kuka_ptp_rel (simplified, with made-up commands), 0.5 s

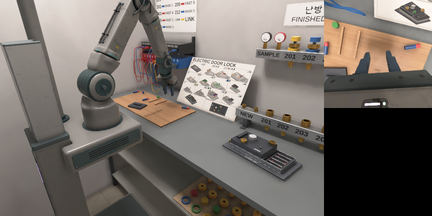R joints -4 32 10 119 6 11 -12, 547 133 101, 28 18 -94, 33 -94 -8, 37. Torso joints 544. Base. Camera -220 -750 511, 57 72 -40, 77 -64 -5

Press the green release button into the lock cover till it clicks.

PTP_REL {A1 -19.13, A2 6.68, A3 -7.45, A4 -8.46, A5 -1.53, A6 -3.46, A7 5.80}
